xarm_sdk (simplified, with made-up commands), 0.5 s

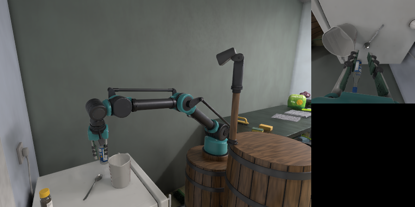R 69 787 188, 30 -1 -95, 10 99 2, 30. Camera -711 786 590, 92 -34 -20, -35 -94 -2
arm.set_servo_cartesian([69.4, 787.2, 187.8, 178.5, 17.3, 173.9])
arm.set_gripper_position(220)

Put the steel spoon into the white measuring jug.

arm.set_servo_cartesian([57.3, 819.3, 154.0, 172.1, 32.4, 171.2])
